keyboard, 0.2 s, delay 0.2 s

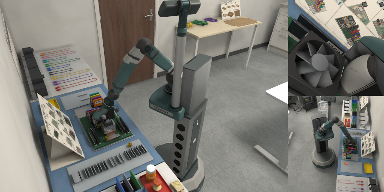R -294 1012 1129, 0 100 0, -91 0 -41, 5, tips 15 33 124, 15 63 125, 6 43 74. Base. Camera 1064, 0 57 82, 100 1 0

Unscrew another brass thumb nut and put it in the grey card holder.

> a5 w11 e1 index 0 1 0
